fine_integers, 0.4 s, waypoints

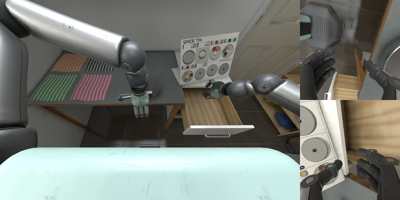R 528 -380 849, 61 1 -79, -79 1 -61, 29, tips 0 -24 145, 23 22 146, 0 22 147, -23 22 146. L 369 43 901, -1 1 -100, 99 11 -1, 59, tips 0 39 145, 23 -38 146, 0 -38 147, -23 -37 146. Base. Head 0 58. Camera 123 -3 1375, 53 0 -85, 0 -100 0
52849,-37977,84942,-18379,18462,-6188,2903,0,-2445,14489,2303,2241,14642,0,2228,14676,-2303,2203,14634,36883,4307,90124,-20848,-23369,-18,5949,0,3943,14474,2303,-3767,14641,0,-3776,14654,-2303,-3731,14628,0,0,0,2,10120

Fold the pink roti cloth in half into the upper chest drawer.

54315,-25373,88388,-19958,19911,-4142,2878,0,-2406,14478,2303,2248,14636,0,2218,14710,-2303,2210,14628,38282,6040,90198,-21039,-23174,-18,5926,0,3903,14472,2303,-3805,14644,0,-3719,14669,-2303,-3769,14632,6,2,1,20,10116
